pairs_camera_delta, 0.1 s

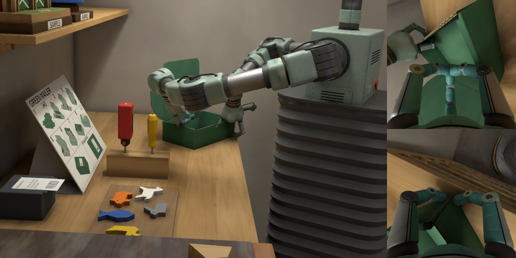R 153 23 2039, 0 80 60, -22 58 -78, 15, tips 0 -19 132, 9 7 128, -12 10 128. L -12 -36 1915, 42 54 73, -48 81 -33, 0, tips 0 4 131, 7 -6 133, -7 -7 133. Base. Camera 1438, 5 -96 -27

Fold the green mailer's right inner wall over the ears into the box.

R: position x=-2 y=-1 z=+3 rotation rx=-0.9 ry=-0.7 rz=+0.5 grip=-15 thumb thumb_x=+0 thumb_y=+17 thumb_z=-13 index index_x=-16 index_y=-12 index_z=-15 middle middle_x=+13 middle_y=-11 middle_z=-9 | L: position x=+1 y=+13 z=+3 rotation rx=+0.8 ry=+0.7 rz=-1.1 thumb thumb_x=+0 thumb_y=+3 thumb_z=+0 index index_x=-3 index_y=+2 index_z=-2 middle middle_x=+4 middle_y=+3 middle_z=-2 | base forward=+0 left=+0 turn_left=+0.0
